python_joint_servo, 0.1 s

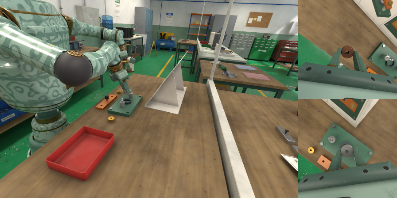R joints 80 24 -88 112 -153 96 29, 450 -18 105, 32 18 -93, 52 -86 1, 34. L joints 77 61 -77 128 95 -106 -72, 440 258 145, 33 5 -94, 14 -99 0, 35. Torso joints 354. Base. Camera 523 -742 425, 6 89 -46, 100 -4 6
right.servo_j([1.391, 0.421, -1.536, 1.960, -2.676, 1.675, 0.504])
right.gripper.move(0.034)
left.servo_j([1.342, 1.057, -1.338, 2.236, 1.667, -1.853, -1.261])
left.gripper.move(0.035)
torso.move(0.354)
base.move(0.000, 0.000, 0.000)

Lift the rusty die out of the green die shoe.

right.servo_j([1.375, 0.403, -1.596, 1.914, -2.662, 1.561, 0.521])
right.gripper.move(0.000)
left.servo_j([1.312, 1.186, -1.308, 2.224, 1.645, -1.783, -1.347])
left.gripper.move(0.025)
